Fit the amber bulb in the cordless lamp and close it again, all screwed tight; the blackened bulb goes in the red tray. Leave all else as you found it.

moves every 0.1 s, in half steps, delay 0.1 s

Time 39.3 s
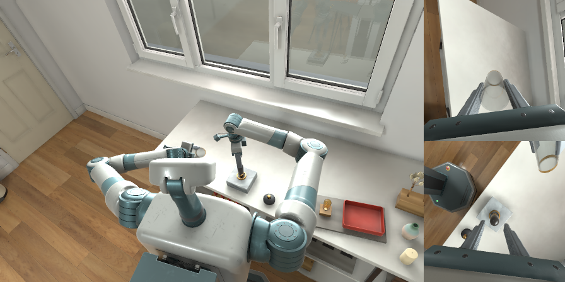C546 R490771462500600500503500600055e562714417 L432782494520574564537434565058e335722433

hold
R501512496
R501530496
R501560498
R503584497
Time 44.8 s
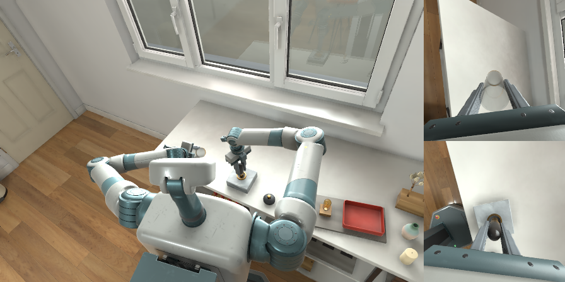C546 R490791461500600500578500562036e561700420 L432782494520574564537434565058e336722433

R501498498500592500500
R501498498500624500500e501512498
R499498498502640499500
R499498498502648499500
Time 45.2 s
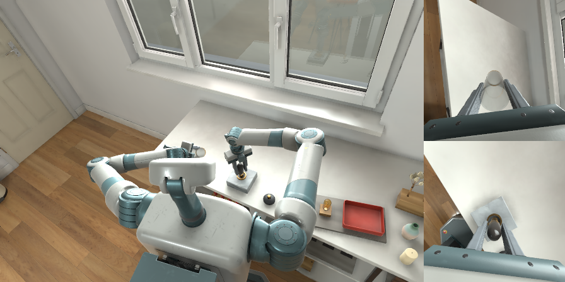C546 R490791461500600500598500519040e561702420 L432782494520574564537434565058e335722433

R499498496500650500500e498516499
R501498498500650500500
R501498498500650500500
R501498498500650500500
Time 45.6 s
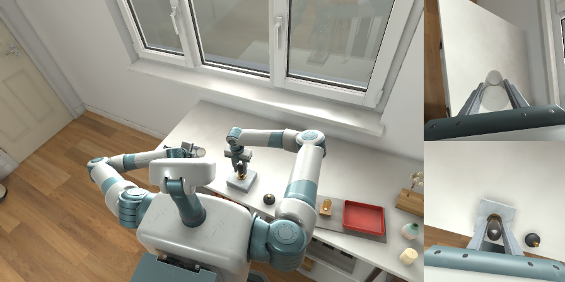C546 R490791461500600500581500442040e562704419 L432782494520574564537434565058e335722433

R501498498500652500500e498516499
R501498498500652500500
R501498498500652500500
R501498498500650500500
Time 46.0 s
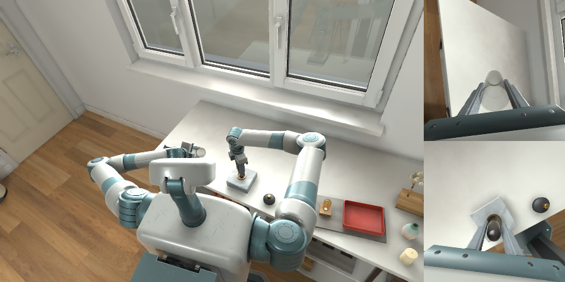C546 R490791461500600500512500401040e562707418 L432782494520574564537434565058e335723433

R501498498500650500500e497520497
R501498498499650498500
R501498498499650498500
R499498498500652500500
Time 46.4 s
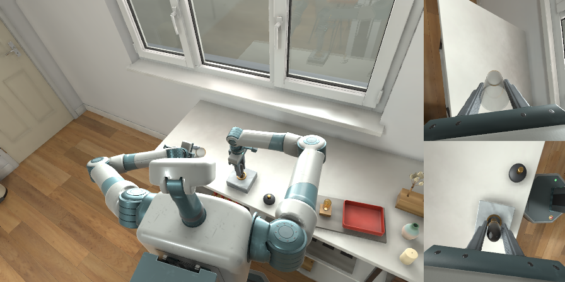C546 R490791462500600500435500424040e562711418 L432782494520574564537434565058e335722433

R501498498500652500500e498526494
R501500498500652500500
R501498498500650500500
R501498498500650500500e496526495
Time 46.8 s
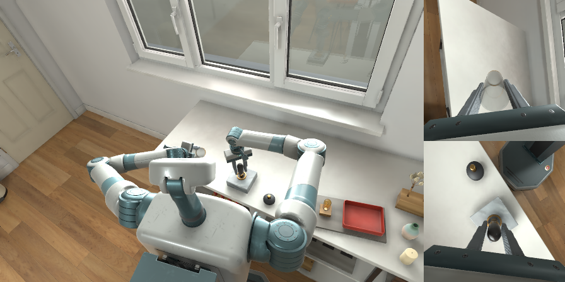C546 R490791462500600500401500486040e562714417 L432782494520574564537434565058e335722433

R501498498500650500500
R501498498502650499500
R501498498500650500500
R501498498500652500500e493532491
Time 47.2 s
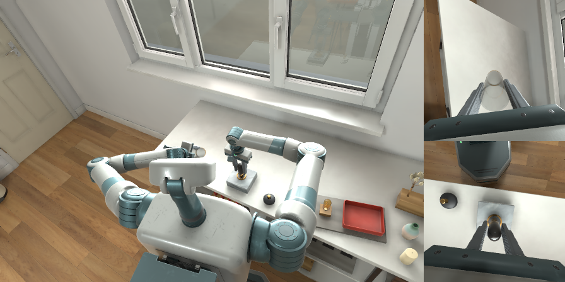C546 R490791462500600500429500570040e562720415 L432782494520574564537434565058e335723433

R501498498500644500500
R501500498500606500500
R501498498502560499486
hold
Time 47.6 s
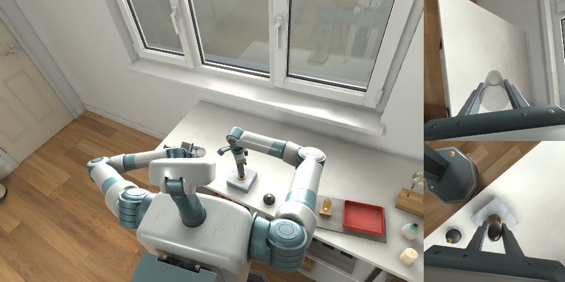C546 R490791462500600500492500600040e561724414 L432782494520574564537434565058e335722433

R501498496500506500500
hold
R501498496500492500493
R501498496500454500504
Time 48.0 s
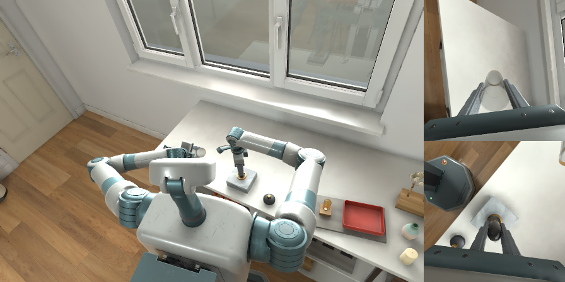C546 R490791462500600500498500600031e561724414 L432782494520574564537434565058e335722433

R501498496500410500500e500476508
R501498496500374500500
R501498496500358500500
R501498496500352500500
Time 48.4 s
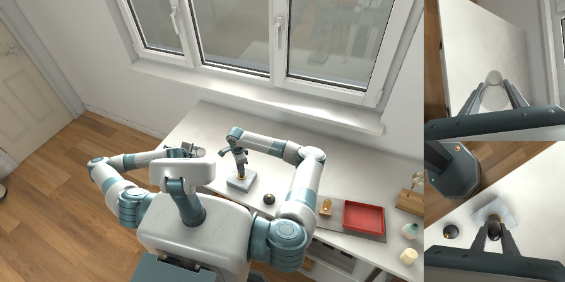C546 R490791462500600500453500588031e562720415 L432782494520574564537434565058e335722433

R501498496500350500500e501468510
R501498496500348500500
R501498496500348500500
R501498496500348500500
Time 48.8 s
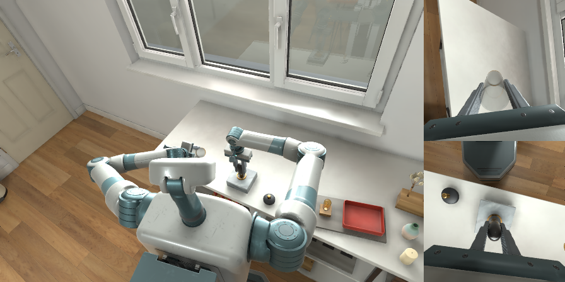C546 R490791462500600500404500526031e562715416 L432782494520574564537434565058e335722433

R501498496500348500500e498472509
R501498496500348500500
R501498496500348500500
R503498495500348500500
